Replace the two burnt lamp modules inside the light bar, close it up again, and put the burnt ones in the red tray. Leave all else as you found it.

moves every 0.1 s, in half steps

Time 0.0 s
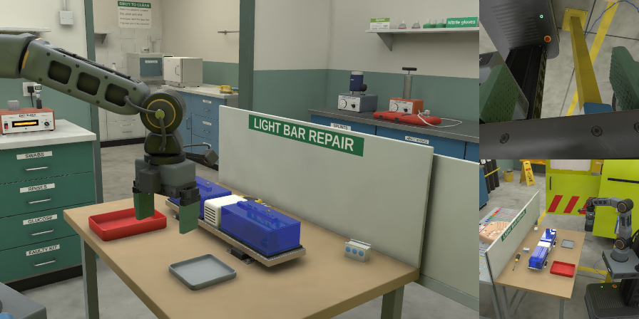C514 R469578441500600500582500443094e388505441

hold
R500496500
R500486500e500486500
R500472500e500470500
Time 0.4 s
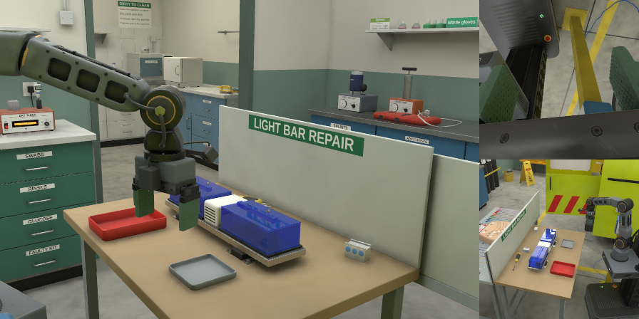C514 R469575441500600500582500443094e388504441

R500460500e500458500
R500450500e498456499
R500446500e498456499
R500452500e500458500
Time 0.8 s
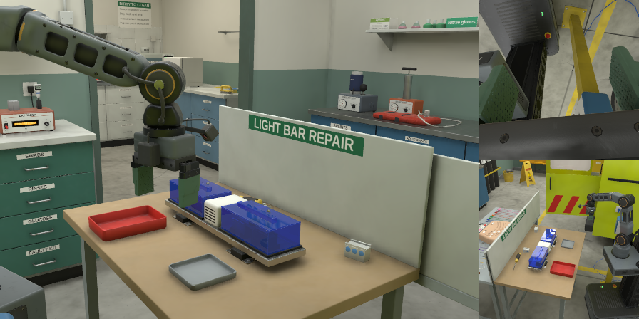C514 R469565441500600500582500443094e387495441

R500458500e500458500
R500460500e502458501
R500458500e500458500
R500458500e500458500
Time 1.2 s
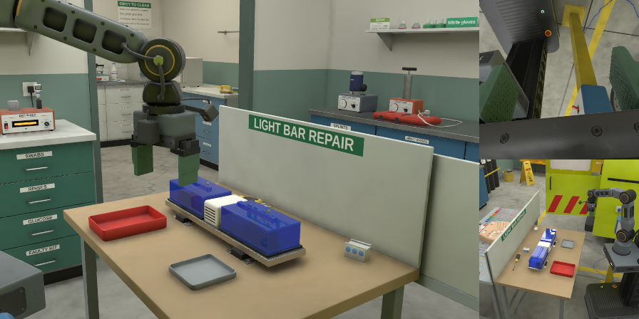C514 R469556441500600500582500443094e387486441

R500458500e500458500
R500460500e500458500
R500460500e500458500
R500460500e500458500
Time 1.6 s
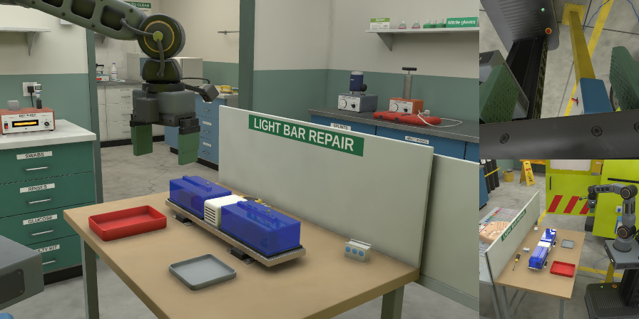C514 R469548441500600500582500443094e387477441

R500466500e502458501
R500480500e504468501
hold
hold
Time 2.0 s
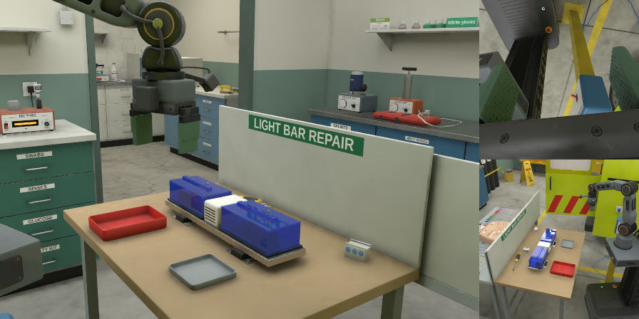C514 R470544441500600500582500443094e388471441

hold
hold
hold
R500498500 B501500499
B508500494
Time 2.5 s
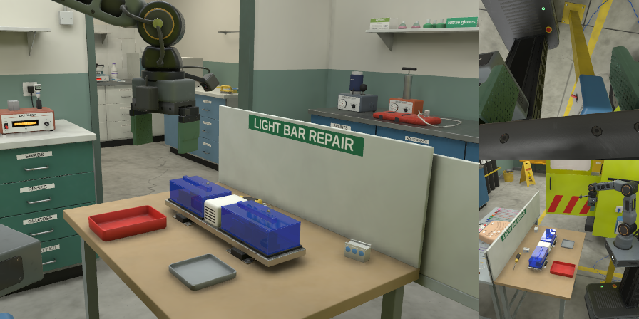C514 R469543441500600500582500443094e388471441

B520500486
B533499476
B543499468
R502500500 B552498463
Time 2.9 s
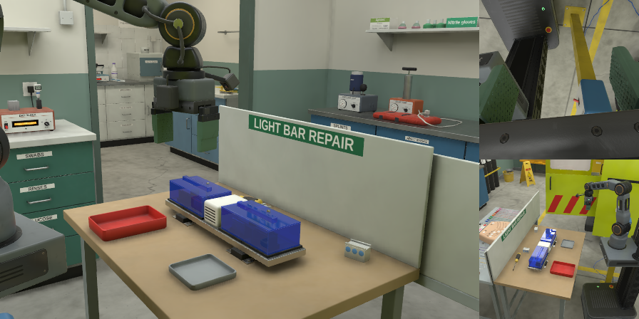C514 R479543445500600500577500437094e396471449

B559498459
B564497456
B566497455
B564497456
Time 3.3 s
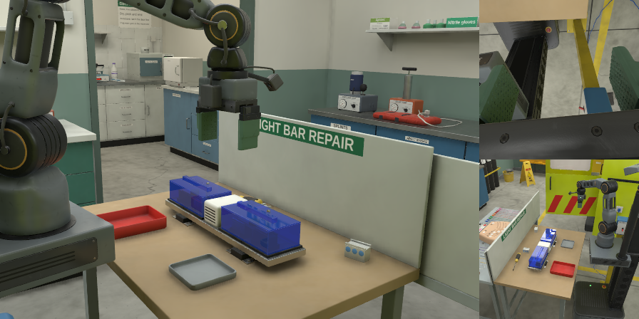C514 R498543451499600500568500427094e415471465

B561498459
B555498463
B547498467
B536499474
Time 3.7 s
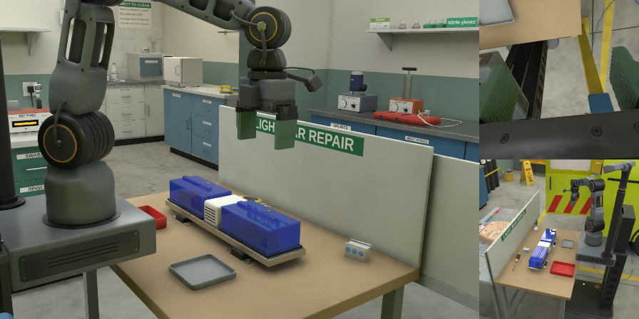C514 R513543454499600500560500420094e434471478

B525499484
R498498500 B512500493
hold
hold
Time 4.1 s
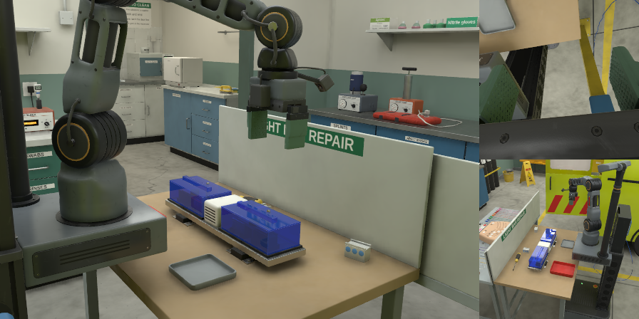C514 R516543455499600500558500419094e439471481

hold
hold
B500500500 E504504
E524522
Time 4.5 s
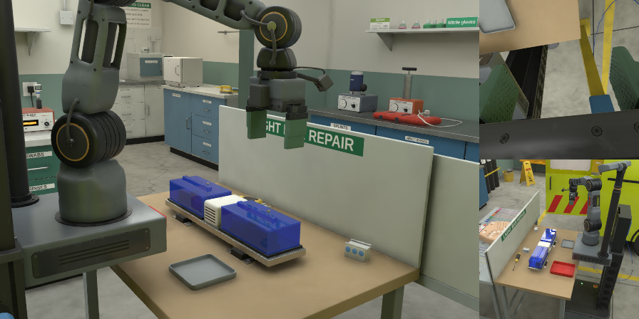C514 R516543455499600500558500419094e439471481

E555552
E588582
E609602
E611604
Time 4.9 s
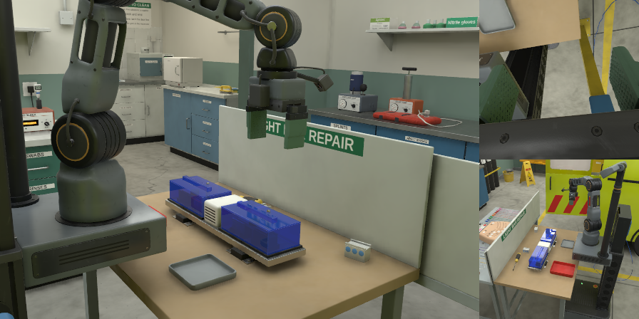C514 R516543455499600500558500419094e439471481

E592587
E559555
hold
hold
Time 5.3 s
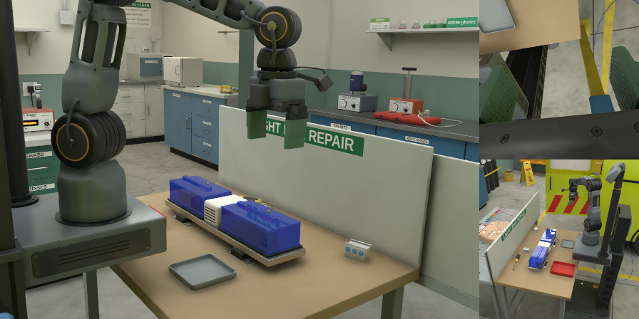C514 R517543455499600500558500419094e439471481

hold
hold
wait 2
R504506517500504500460
R509516536500508500460
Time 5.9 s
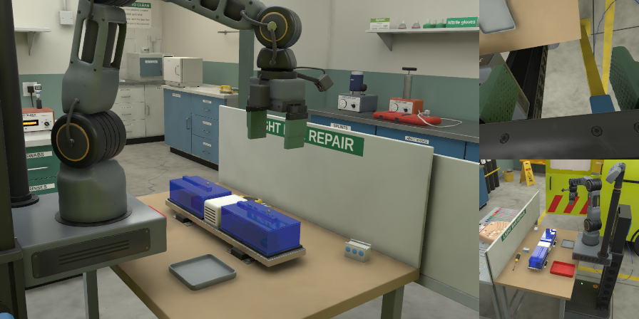C514 R517543455499600500558500418094e439471481

R513528562502516501460
R519538587502522501460
R522546610502526501500
R522552624503528502500
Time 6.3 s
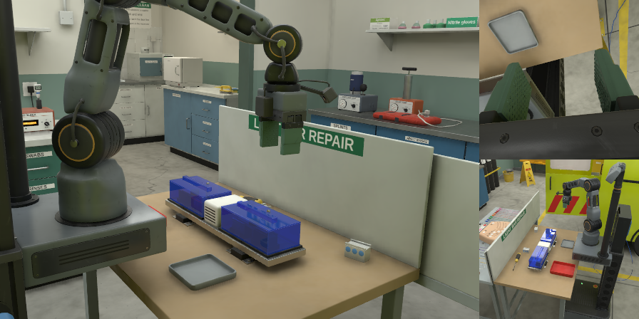C514 R520550470499600500547501412066e443471484

R522552629504530500500
R519550629504532500500
R516550632504532500500
R513550632504530500500
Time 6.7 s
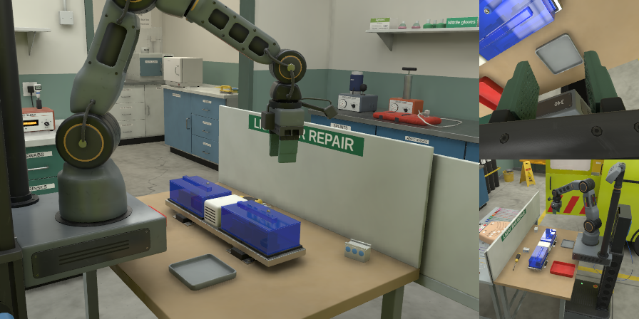C514 R525562501499600503523503403048e451474490

R510550633504530500500
R507548634504530500500
R503548633504532500500
R501550632504532500500
